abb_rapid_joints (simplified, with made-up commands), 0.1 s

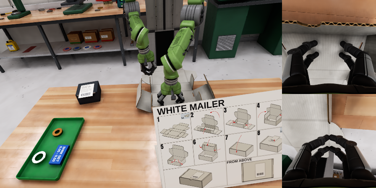R joints -10 -54 69 73 149 119 -121, 278 -121 75, -17 14 -98, 0 -99 -14, 0, tips 18 -5 146, 18 7 146, -18 7 146, -18 -6 146. L joints -26 28 14 36 152 98 -94, 516 -25 19, -7 0 -100, 0 -100 0, 59, tips 18 36 146, 18 -38 146, -18 -37 147, -18 38 147. Torso joints 833. Base. Camera 1128 -105 601, -77 -8 -63, -2 99 -10
T_ROB_R: MoveAbsJ [-9.8,-53.7,68.7,73.0,149.1,119.3,-121.0], v10, fine, tool0;
T_ROB_R: g_MoveTo 0.0;
T_ROB_R: Set_thumb [18.4,-5.4,146.2];
T_ROB_R: Set_index [18.4,7.4,146.1];
T_ROB_R: Set_middle [-18.4,6.8,146.5];
T_ROB_R: Set_ring [-18.4,-5.9,146.4];
T_ROB_L: MoveAbsJ [-26.0,27.7,14.3,35.7,151.9,97.8,-94.1], v10, fine, tool0;
T_ROB_L: g_MoveTo 58.6;
T_ROB_L: Set_thumb [18.4,36.4,146.5];
T_ROB_L: Set_index [18.4,-38.2,146.0];
T_ROB_L: Set_middle [-18.4,-37.4,146.8];
T_ROB_L: Set_ring [-18.4,38.1,146.7];
Set_torso [832.8];
Set_base [0.0,0.0,0.0];

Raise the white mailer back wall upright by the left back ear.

T_ROB_R: MoveAbsJ [-9.6,-53.3,68.9,72.6,148.9,119.6,-121.3], v20, fine, tool0;
T_ROB_R: Set_thumb [18.4,-3.0,145.2];
T_ROB_R: Set_index [18.4,3.4,144.4];
T_ROB_R: Set_middle [-18.4,1.2,143.9];
T_ROB_R: Set_ring [-18.4,-0.9,143.7];
T_ROB_L: MoveAbsJ [-25.7,29.4,12.4,33.8,153.1,96.4,-94.0], v80, fine, tool0;
T_ROB_L: g_MoveTo 60.4;
T_ROB_L: Set_thumb [18.4,40.3,147.5];
T_ROB_L: Set_index [18.4,-36.2,148.0];
T_ROB_L: Set_middle [-18.4,-38.2,146.6];
T_ROB_L: Set_ring [-18.4,37.9,146.8];
Set_base [0.2,0.0,0.0];
